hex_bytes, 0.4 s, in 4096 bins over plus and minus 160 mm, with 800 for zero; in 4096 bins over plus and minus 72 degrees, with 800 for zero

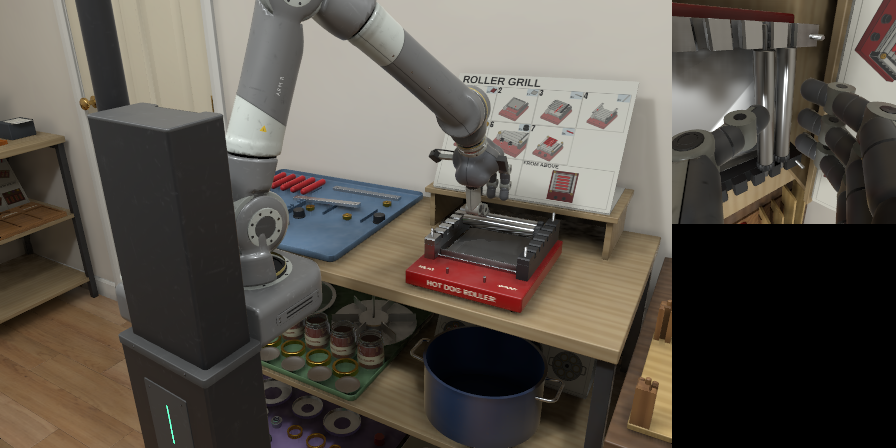R 318 477 1234, 31 83 46, 47 -56 69, 26, tips 0 -26 176, 30 24 178, 0 24 178, -30 24 178. Base. Camera 620, -2 39 92, 100 5 0

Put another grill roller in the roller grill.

C997BF7DE8A18077F4D3A800800800800800800800800800800800800800800800
